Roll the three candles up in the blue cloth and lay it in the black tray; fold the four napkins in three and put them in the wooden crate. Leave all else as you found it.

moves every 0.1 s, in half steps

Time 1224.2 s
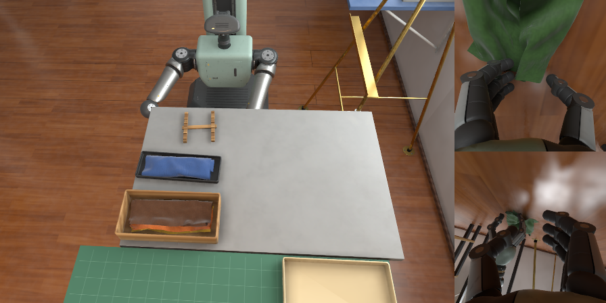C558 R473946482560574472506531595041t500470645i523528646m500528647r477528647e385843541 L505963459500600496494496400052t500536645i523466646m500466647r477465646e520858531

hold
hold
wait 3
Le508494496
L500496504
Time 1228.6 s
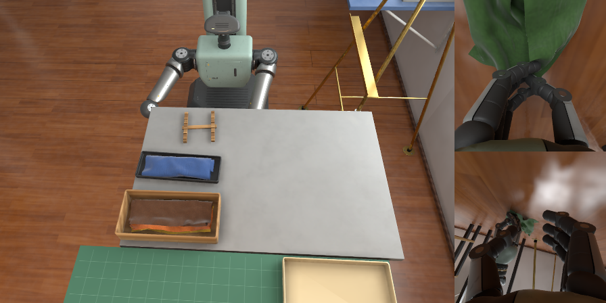C558 R473946482560574472506531595041t500470645i523528646m500528647r477528647e385843541 L506964459500600495494495400000t500500643i523507643m500491650r477507643e523857530

L504484508496500500500t500495497i500497501m500514494r500496502e537478484
L504474506496500500500t500500501i500493502m500510495r500493503e549470481
L502466504496502500500t500508502i500487503m500503496r500487503e555468483
L502466504494502502500t500505502i500492503m500506497r500492503e559468480
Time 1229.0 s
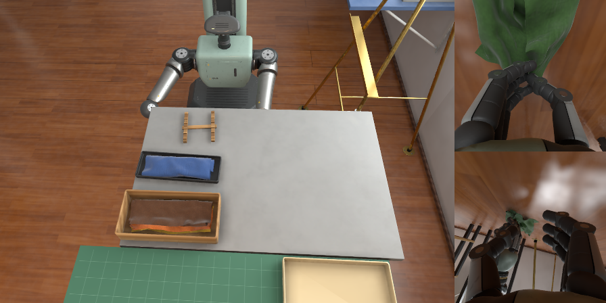C558 R473946482560574472506531595041t500470645i523528646m500528647r477528647e385843541 L506959460500600492493492401000t500502644i523500645m500490650r477501645e533850525

L508470507494500502500t500507501i500492502m500502497r500492501
L518472507494500502500t500503501i500497501m500503498r500497501
L533476508496500502500t500506500i500495500m500499498r500494500
L547476509496500504500t500502500i500498500m500501499r500498500
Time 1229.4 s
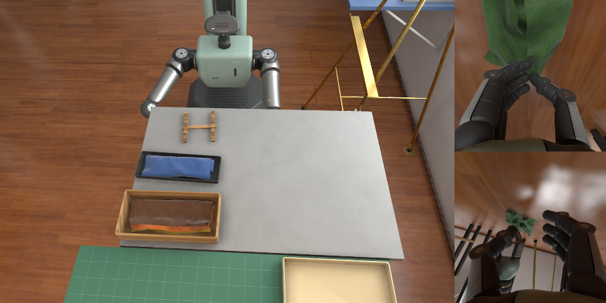C558 R473946482560574472506531595041t500470645i523528646m500528647r477528647e385843541 L511952461498599487493487401000t500509645i523493647m500491647r477493646e548843523

L559478512t500505500i500495500m500497499r500495500
L567480514498502506500t500502500i500498500m500499500r500498500
L569482512498502506500t500505500i500495500m500495500r500495500
L573484512496500506500t500502500i500498500m500498500r500498500
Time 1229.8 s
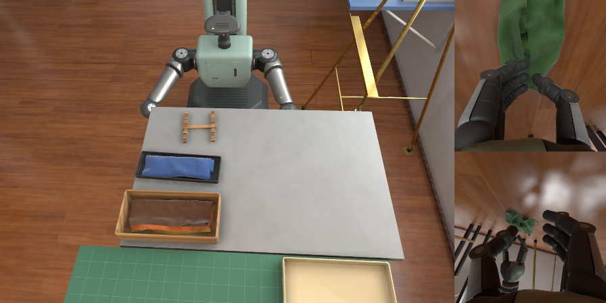C558 R473945482560574472506531595041t500470645i523528646m500528647r477528647e385843541 L525948463494599485493484401006t500513645i523489647m500489646r477489646e567839525

L569488512t500505500i500495500m500495500r500495500
L571490512498500504500t500502500i500498500m500498500r500498500
L567494512498502506500t500505500i500495500m500495500r500495500
L565500512498502506500t500502500i500498500m500498500r500498500
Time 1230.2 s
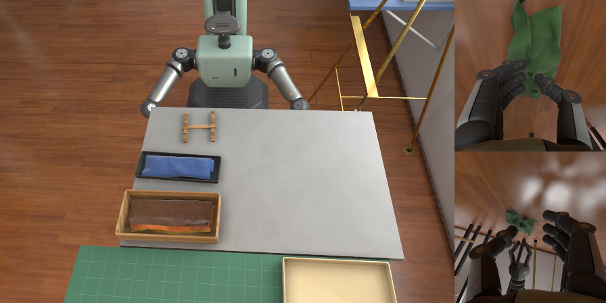C558 R473945482560575472506531595041t500470645i523528646m500528647r477528647e385843541 L540946465490598483493482402014t500516645i523485647m500485646r477485646e582836530

L565506510498502504500t500505500i500496500m500495500r500496500
L563508510498500504500t500502500i500498500m500498500r500498500
L563508510498500504500t500505500i500495500m500496500r500495500
L561508510498500504500t500502500i500498500m500499500r500498500
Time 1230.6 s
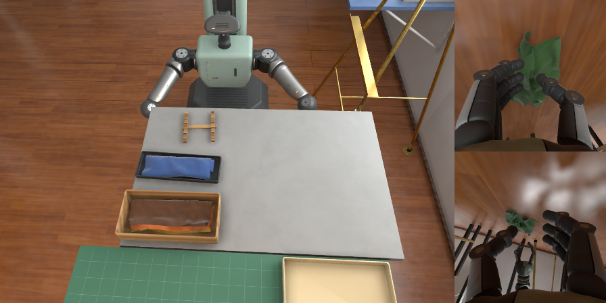C558 R473945482560575472506531595041t500470645i523528646m500528647r477528647e385843541 L554948467487597481493480402021t500520645i523481647m500481646r477481646e592837536

L557508511498502504500t500505500i500496500m500496500r500496500
L551506509t500505500i500496500m500495500r500496500
L541504508498500502500
L526502504
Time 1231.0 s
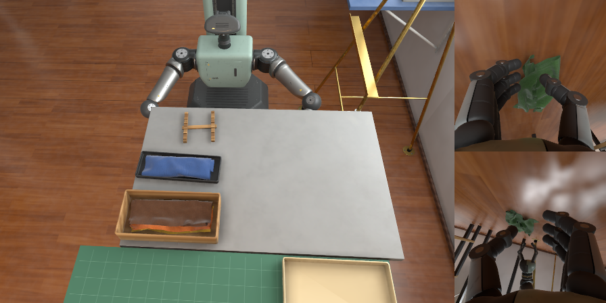C558 R473945482560575472506531595041t500470645i523528646m500528647r477528647e385843541 L564950469484597480493479402030t500525645i523477647m500477647r477477646e599837540

L514500503
hold
hold
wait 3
L498498498
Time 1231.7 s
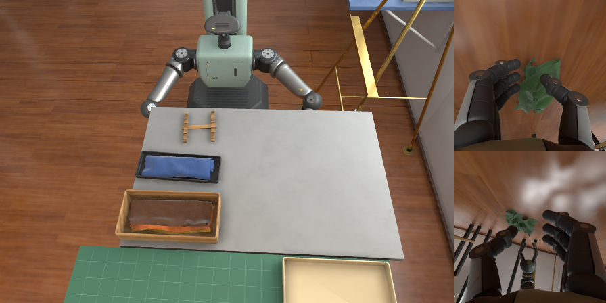C558 R473946482560575472506531595041t500470645i523528646m500528647r477528647e385843541 L565950469484597480493479402032t500525645i523477647m500476647r477477647e600838541

hold
hold
L500498500
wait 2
L500502498502500498500
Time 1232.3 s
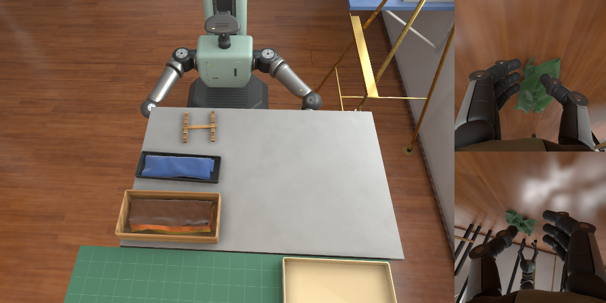C558 R473945482560575472506531595041t500470645i523528646m500528647r477528647e385843541 L565950469485597480493479402032t500525645i523477647m500476647r477477647e599838541

L500506496504500496500
L498508498504500496500
L498508496504498496500
L500508496504498494500
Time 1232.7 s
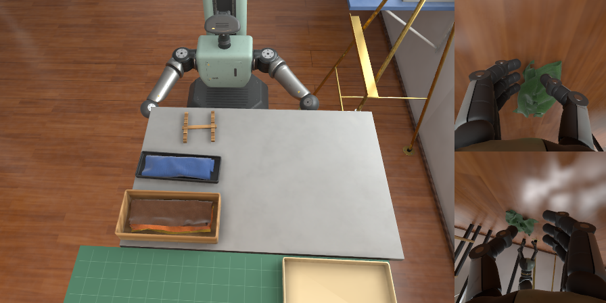C558 R473946482560575472506531595041t500470645i523528646m500528647r477528647e385843541 L564953468488598483494483402032t500525645i523477647m500476647r477477647e596839538

L500508496504500494500t500499500m500501500
L500508498504500494500
L498508496504498496500
L498508496506498496500
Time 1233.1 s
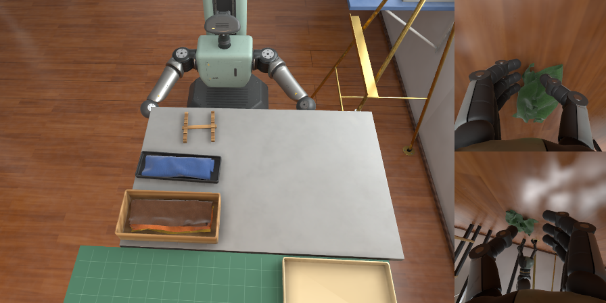C558 R473945482560575472506531595041t500470645i523528646m500528647r477528647e385843541 L564955467492599487494486401030t500525645i523477647m500477647r477477647e591840535

L498508498506500494500i500501500
L498508498
L498508498502500496500
L500508498
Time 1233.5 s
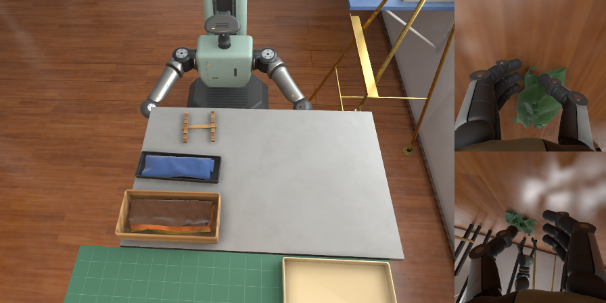C558 R473945482560575472506531595041t500470645i523528646m500528647r477528647e385843541 L564957467495599489493489401030t500525645i523477647m500477647r477477647e587842533

L498508496
L500508498
L500508500t500499500m500501500r500501500
L502510500
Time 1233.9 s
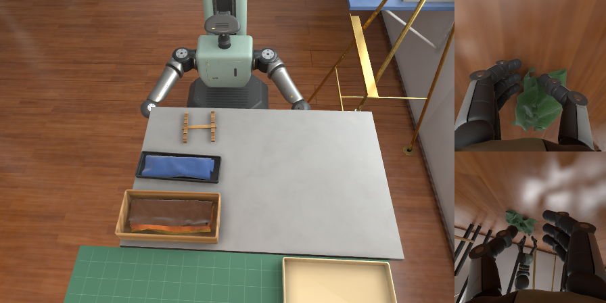C558 R473945482560575472506531595041t500470645i523528646m500528647r477528647e385843541 L564960466495599489493489401029t500524645i523478647m500477646r477477646e585843532

L500510500
L500510500
L500508498
L500508498
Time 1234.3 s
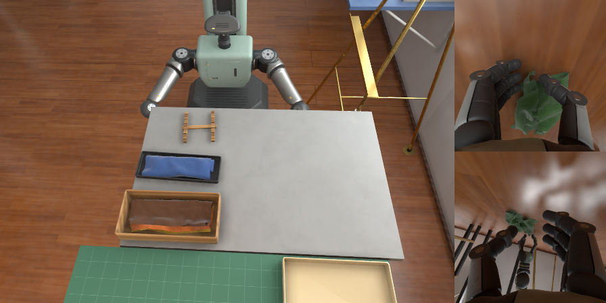C558 R473946482560575472506531595041t500470645i523528646m500528647r477528647e385843541 L564962466495599489493489401028t500524645i523478647m500478646r477478646e583845532

L500506500
L500504502
hold
L500498500
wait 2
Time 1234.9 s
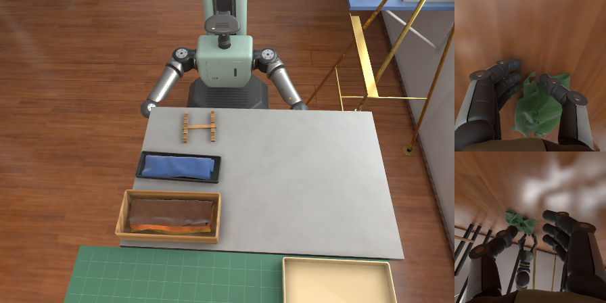C558 R473946482560575472506531595041t500470645i523528646m500528647r477528647e385843541 L564963466495599489493489401028t500524645i523478647m500478646r477478646e583846532

L498500500t500498500i500502500m500502500r500502500
L496500500t500495500i500505500m500505500r500505500
L494500502i500505500
L494500500t500496500i500505500m500505500r500505500
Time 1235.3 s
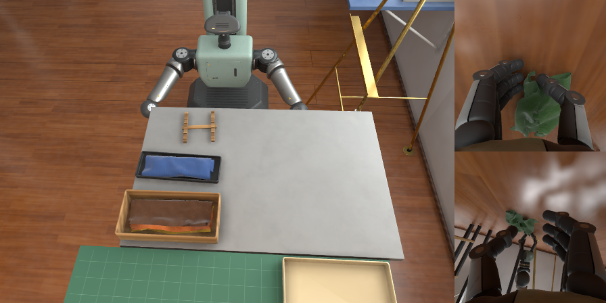C558 R473945482560575472506531595041t500470645i523528646m500528647r477528647e385843541 L563964466495599489493489401020t500520645i523482647m500482646r477482646e582846532

Lt500496500i500505500m500505500r500505500
Lt500496500i500505500m500505500r500505500
L500498502t500496500i500505500m500505500r500505500
Lt500496500i500505500m500505500r500505500
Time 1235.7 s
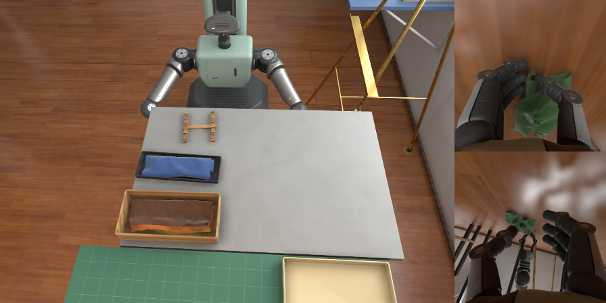C558 R473946482560575472506531595041t500470645i523528646m500528647r477528647e385843541 L563964466495599489493489401011t500516645i523487647m500488647r477487647e582847532

L500498500t500496500i500505500m500505500r500505500
Lt500496500i500505500m500505500r500505500
Lt500496500i500505500m500505500r500505500
Lt500496500i500505500m500505500r500505500
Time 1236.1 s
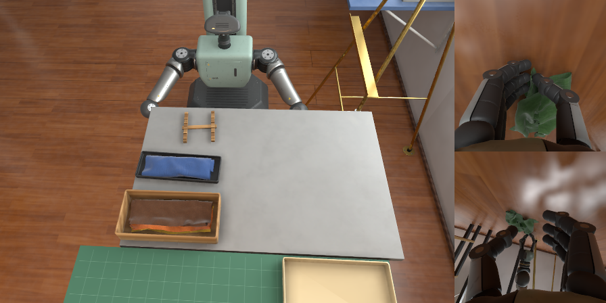C558 R473946482560575472506531595041t500470645i523528646m500528647r477528647e385843541 L563964466495599489493489401001t500512645i523493647m500493647r477493647e582847532

Lt500496500i500506500m500505500r500505500
Lt500495500i500506500m500506500r500505500
Lm500506499r500505500
hold
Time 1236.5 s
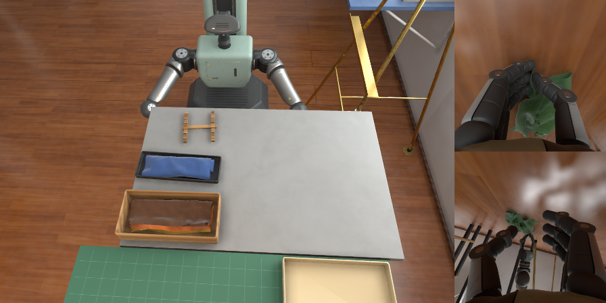C558 R473945482560575472506531595041t500470645i523528646m500528647r477528647e385843541 L563964466495599489493489401000t500511646i523498647m500494648r477497647e582847532

Lt500492496i500504498m500507496r500504498
Lt500485493i500507497m500511495r500506497
Lt500481491i500508496m500514494r500508496
Lt500482491
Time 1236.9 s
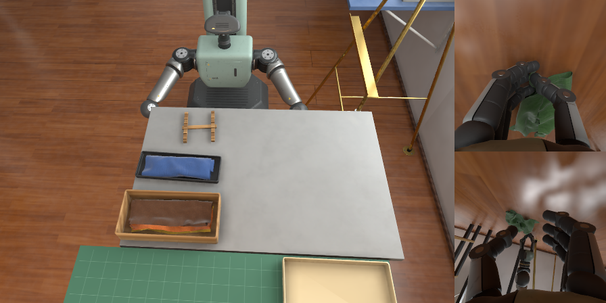C558 R473945482560575472506531595041t500470645i523528646m500528647r477528647e385843541 L563964466495599489493489401000t500508645i523506644m500492649r477504644e582847532

hold
hold
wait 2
L500494502
L500490502
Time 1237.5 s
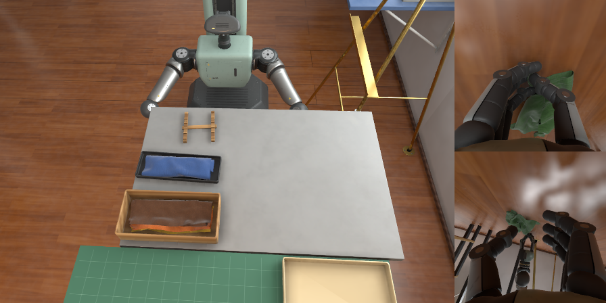C558 R473946482560575472506531595041t500470645i523528646m500528647r477528647e385843541 L563964466495599489493489401000t500507644i523508643m500492649r477506643e582846532

L498482500e502486498
L498478502498500500500
L498472502496500502500
L498472502
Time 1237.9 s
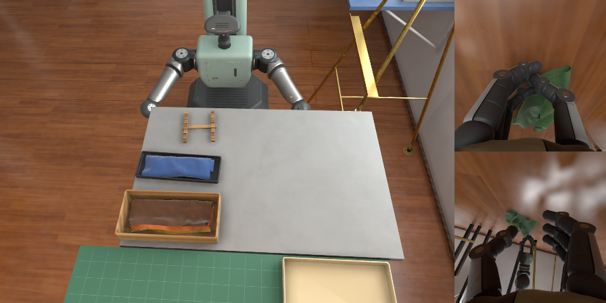C558 R473946482560575472506531595041t500470645i523528646m500528647r477528647e385843541 L563960466495599488493488401000t500506644i523508643m500492649r477506643e585843533

L496470502498500502500
L496470502498500502500
L494468504496500502500
L492464504496500502500
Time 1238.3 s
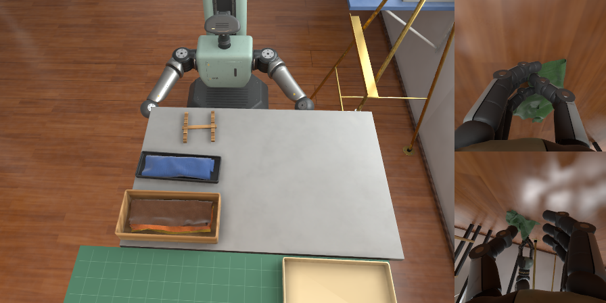C558 R473946482560575472506531595041t500470645i523528646m500528647r477528647e385843541 L562953467493599486494485401000t500506644i523508643m500492649r477506643e590839534

L486460505496500504500
L484458507496500508500
L481452509496502508500
L477450509496502508500
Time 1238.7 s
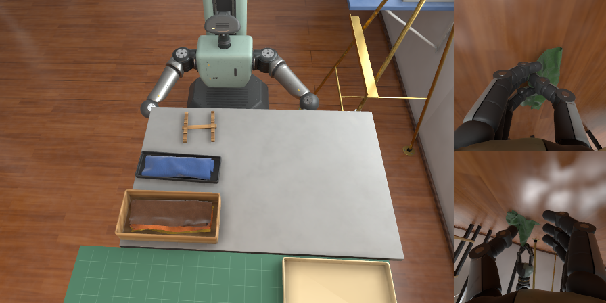C558 R473946482560575472506531595041t500470645i523528646m500528647r477528647e385843541 L558944468489598483494482402000t500506644i523508643m500492649r477506643e595834537

L475448510496502508500
L475450510496502508500
L475450510496502508500
L475452510496502508500
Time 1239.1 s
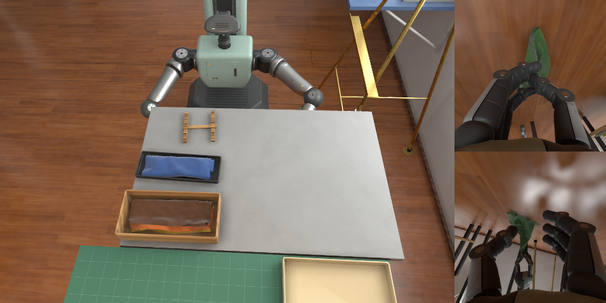C558 R473946482560575472506531595041t500470645i523528646m500528647r477528647e385843541 L553934470483597480494479402000t500506644i523508643m500492649r477506643e600830541

L473454510496502508500e513478509
L473458510496500508500
L469458510496502508500
L469462510496502506500
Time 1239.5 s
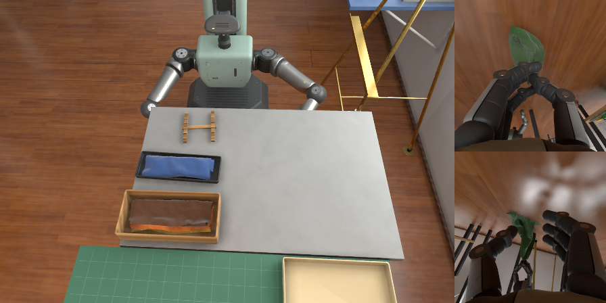C558 R473946482560575472506531595041t500470645i523528646m500528647r477528647e385843541 L546924472477595478494476403000t500506644i523508643m500492649r477507643e603825543

L469466510496502506500
L469468510496502508500
L469468510498502508500
L467468510498502506500
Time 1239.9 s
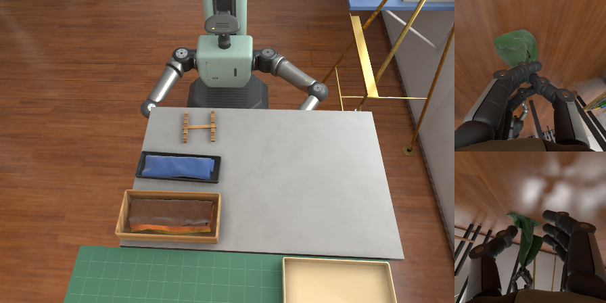C558 R473946482560575472506531595041t500470645i523528646m500528647r477528647e385843541 L539917474471593476494473404000t500506644i523508643m500492649r477507643e605824545

L467468510496502506500
L469470510496502506500
L471470510496502506500
L472474508498502506500
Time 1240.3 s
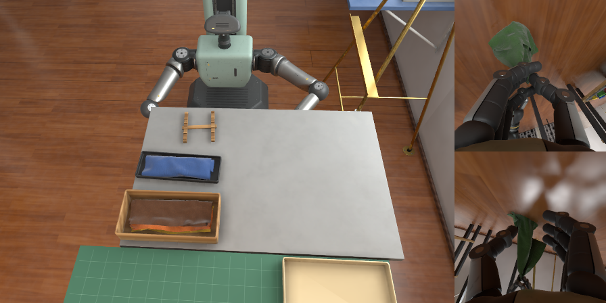C558 R473946482560575472506531595041t500470645i523528646m500528647r477528647e385843541 L533911476467591474494471405000t500506644i523508643m500492649r477507643e606822546

L478480507498500506500
L484486505
L492492502
L498496502500502500500
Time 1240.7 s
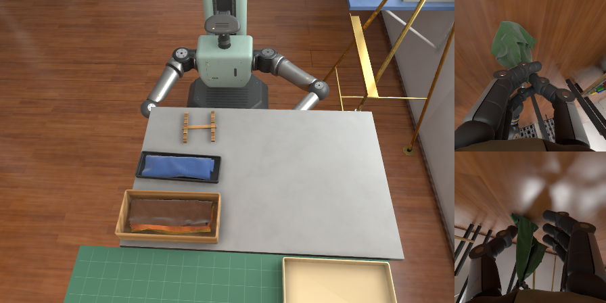C558 R473945482560575472506531595041t500470645i523528646m500528647r477528647e385843541 L529908477465590473494470405000t500506644i523508643m500492649r477507643e606822546

L500498502
L500498500
hold
hold
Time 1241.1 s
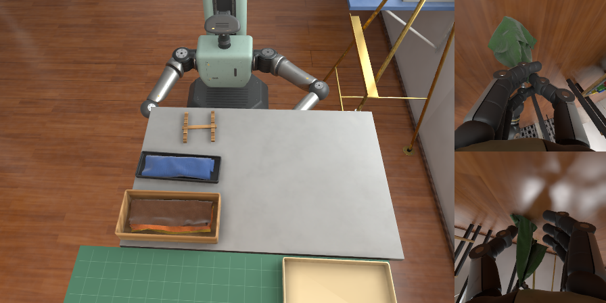C558 R473946482560575472506531595041t500470645i523528646m500528647r477528647e385843541 L529908477465590474494470405000t500506644i523508643m500492649r477507643e606822546

hold
hold
hold
hold
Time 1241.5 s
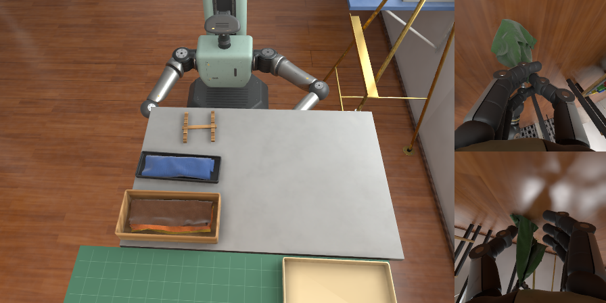C558 R473945482560575472506531595041t500470645i523528646m500528647r477528647e385843541 L529908477465590474494470405000t500506644i523508643m500492649r477507643e606822546

hold
hold
hold
hold
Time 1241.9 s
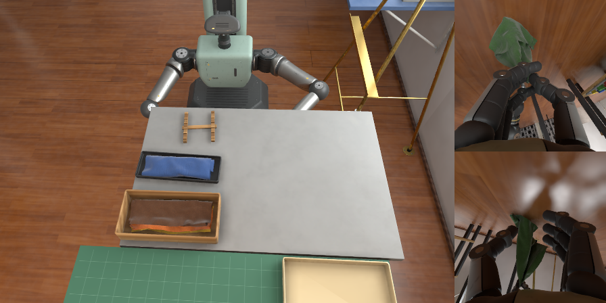C558 R473946482560575472506531595041t500470645i523528646m500528647r477528647e385843541 L529908477465590474494470405000t500506644i523508643m500492649r477507643e606822546

hold
hold
hold
hold
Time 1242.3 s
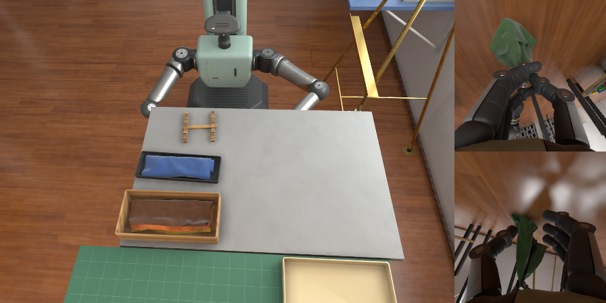C558 R473946482560575472506531595041t500470645i523528646m500528647r477528647e385843541 L529908477465590474494470405000t500506644i523508643m500492649r477507643e606822546

hold
hold
R500492500502500498500 L498486502
R500486502502500496500 L498472504
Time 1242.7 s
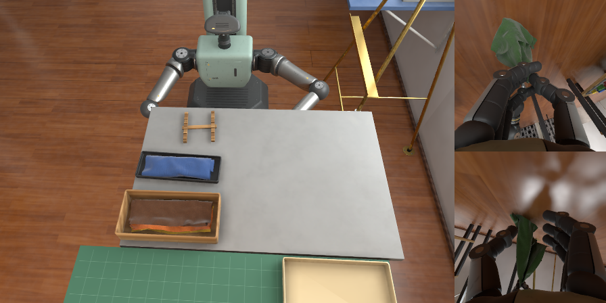C558 R474945482561574472506531595041t500470645i523528646m500528647r477528647e385843541 L529907477465590474494470405000t500506644i523508643m500492649r477507643e606822546

R498478504502500494500 L496458504498500502500
R498474504502502492500 L496448504
R496470504501502490500 L496440506500500502500e504472508
R496466506501500488500 L494432506500500504500
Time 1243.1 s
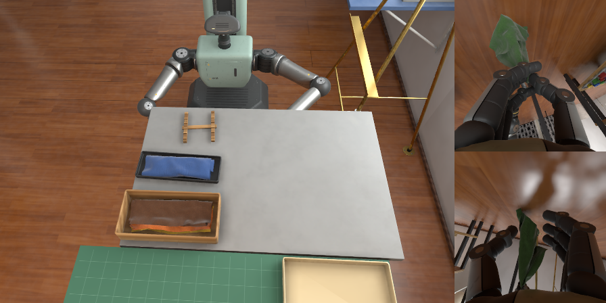C558 R473939483565570473509529595041t500470645i523528646m500528647r477528647e381841543 L528895478463589473494469405000t500506644i523508643m500492649r477507643e608817548

R496464506501500488500 L495432508
R496464506503500488500e481488511 L493432508498500502500
R496466508503500488500e483490511 L491438511500496504500
R499466512501500488500e481494513 L489442513504490508500
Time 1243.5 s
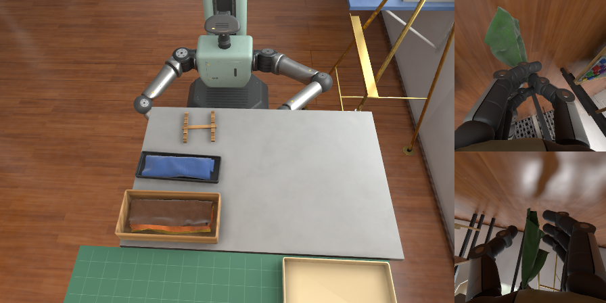C558 R473931485572565474512526596041t500470645i523528646m500528647r477528647e377839546 L527881480461588472497469405000t500506644i523508643m500492649r477507643e609812550

R499468516501500488500 L487448517509482509500
R497470516503500488500 L485452521511476509500
R497466518503500488500 L483452521511474511500
R499466520501500488500 L483456521513474511500
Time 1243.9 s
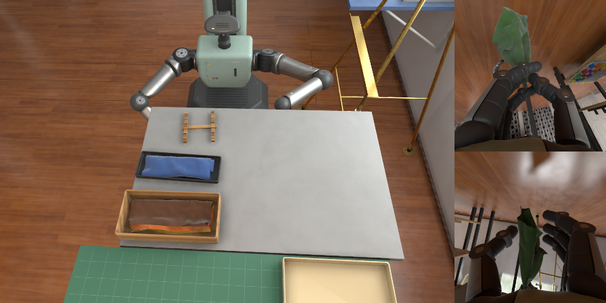C558 R472925489577559475514523596041t500470645i523528646m500528647r477528647e372838550 L524871485459587472516477404000t500506644i523508643m500492649r477507643e609809552

R499468518501500488500 L483458521513474511500
R499470518503500488500 L483458521513474511500
R499470518503500490500 L483458521513474511500
R497472516501500490500 L485462519513474511500e498482504
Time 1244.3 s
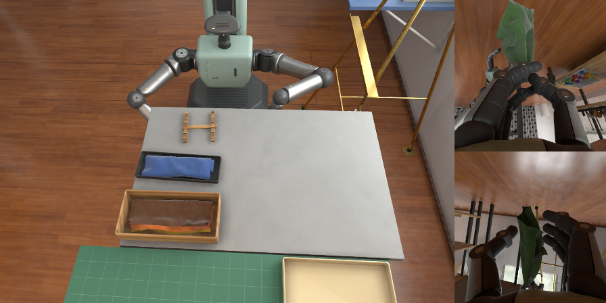C558 R472918493581553475516520597041t500470645i523528646m500528647r477528647e367838554 L520862489458586473537489408000t500506644i523508643m500492649r477507643e609807552

R499472514501500490500 L485464517513474511500
R499474514502500492500 L487466517513474511500
R499474514502500492500 L487466517513474511500
R497476514502502492500 L489466517513474511500
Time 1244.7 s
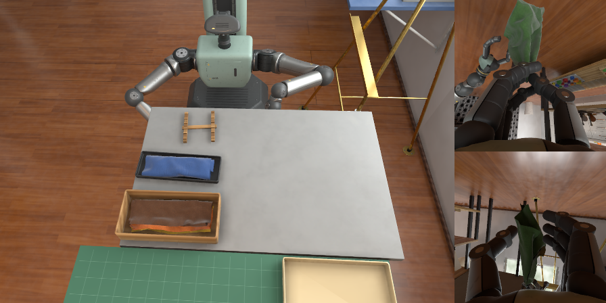C558 R472913495584548475518518597041t500470645i523528646m500528647r477528647e363837557 L517855492456586472555501416000t500505644i523508643m500491649r477507643e609804553

R499476516502500492500 L487466517513474511500
R499476514501500490500 L487468517513474511500
R499476512501500490500 L487468517513474511500
R499478514502500492500 L489470515513476509500
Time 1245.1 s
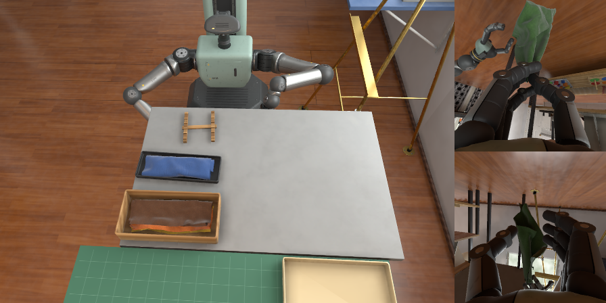C558 R472908499587542476519515597041t500470645i523528646m500528647r477528647e361837561 L515848496455585472570513429000t500505644i523508643m500491649r477507643e609802554

R500484508 L495480508508484505500
L498492504
R500498500
hold
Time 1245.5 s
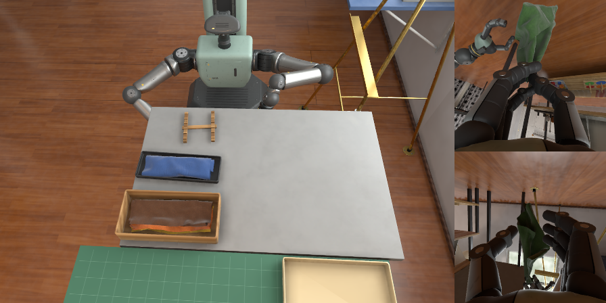C558 R472906499588541476520515597041t500470645i523528646m500528647r477528647e360837562 L514847496455585472573516433000t500505644i523508643m500491649r477507643e608801553

hold
R498490506500500496500e498496502 L496488506504490506500
R497480512502500492500 L491476511511480509500
R497476512501500490500 L491468513515476511500
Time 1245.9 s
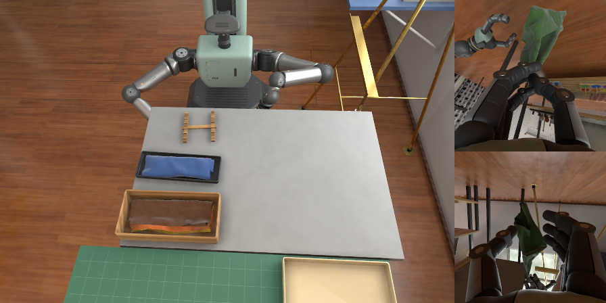C558 R471904501589538476520514597041t500470645i523528646m500528647r477528647e359836563 L513843498454584472578523441000t500505644i523508643m500491649r477507643e608800554

R497476510501500490500 L493470510515474511500
R498476508502500492500 L493470510515474511500
R498476506502502492500 L493470510513474511500
R498476508502500492500 L495472508515474511500e496480508
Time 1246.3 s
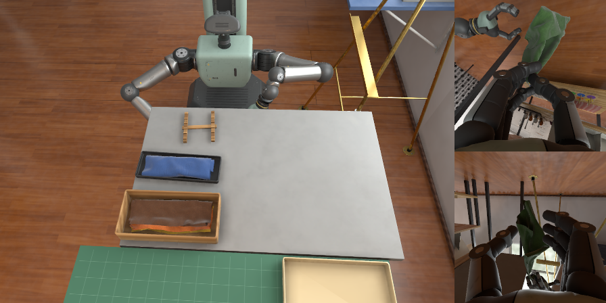C558 R471899502591532476522511597041t500470645i523528646m500528647r477528647e357836566 L511837500453583472585535461000t500505644i523508643m500491649r477507643e607798554

R498476508502500492500 L495472508515476511500e497472512
R498476506502500492500 L495470508513474509500e496478508
R498476506502500492500 L495472508513474511500e496488502
R498476506502500492500 L496472508515474511500e496490502
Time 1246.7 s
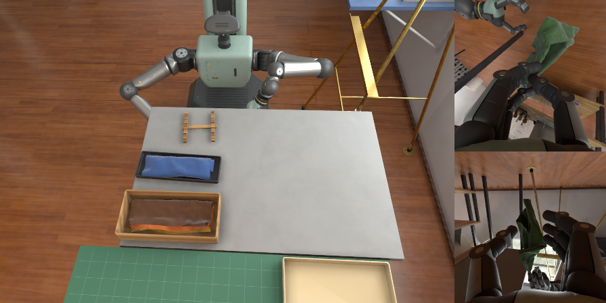C558 R471894504593527476522509597041t500470645i523528646m500528647r477528647e355836568 L510832501452583472587545482000t500505644i523508643m500491649r477507643e607794556

R498476506502500492500 L496472508515474511500t500487493
R498476506502500492500 L496474506515474511500e496486506
R498476504502500492500 L498474504515476511500e499482510
R498476504501500490500 L498476504515476511500e498486508
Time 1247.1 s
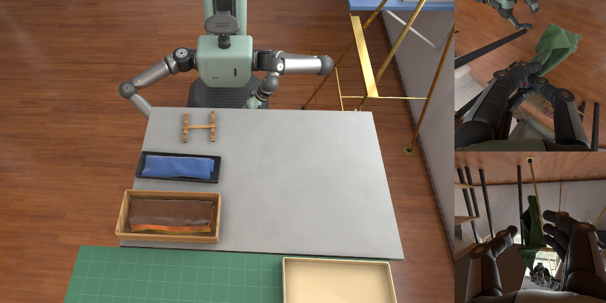C558 R470889505595522476523506597041t500470645i523528646m500528647r477528647e354836571 L510826502450582472585553504000t500505644i523508643m500491650r477507643e607791557

R498474504501500490500 L498478504515476511500
R498474502501500490500 L498478504515474511500
R498474500502502492500 L498478504515474511500
R498474502502502492500 L498478502515476511500
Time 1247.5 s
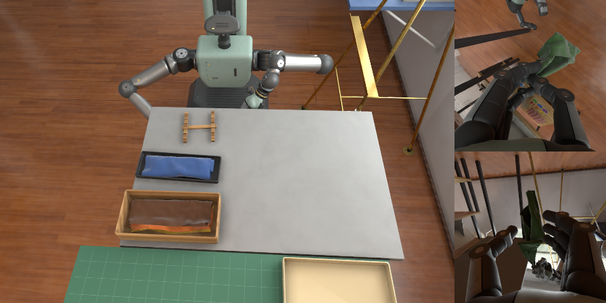C558 R470883505596515476524503597041t500470645i523528646m500528647r477528647e352837572 L509822503449581472577558527000t500505644i523508643m500491650r477507643e606789558

R498474502501500490500 L500478502515476511500
R498476502502500492500 L500480502513478511500e500490508
R498478502502500492500 L500482502513480509500e501482514
R500482502 L500486504508484507500e499486510
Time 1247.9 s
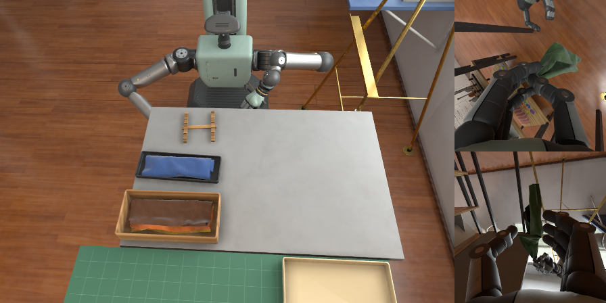C558 R469879505597510476524501597041t500470645i523528646m500528647r477528647e352837574 L509818503448580471568559543000t500505644i523508643m500491650r477507643e606787559

R500488502502500496500 L498490502506488506500
hold
hold
hold
